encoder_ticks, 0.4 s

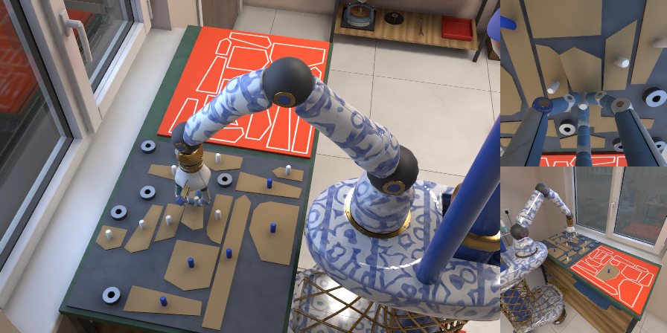R joints -7 40 -8 102 9 39 26, 532 9 76, -1 0 -100, 85 -52 -1, 9, tips 0 -13 146, 10 6 146, -11 6 146. Torso joints 520. Base. Camera 220 767 1233, 13 -61 -78, -98 -21 0
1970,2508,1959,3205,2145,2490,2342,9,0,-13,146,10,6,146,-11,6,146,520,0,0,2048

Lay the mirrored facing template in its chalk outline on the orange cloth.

2118,2495,2017,3176,2078,2527,2042,0,0,2,138,-9,-5,133,8,-4,133,520,0,0,2048
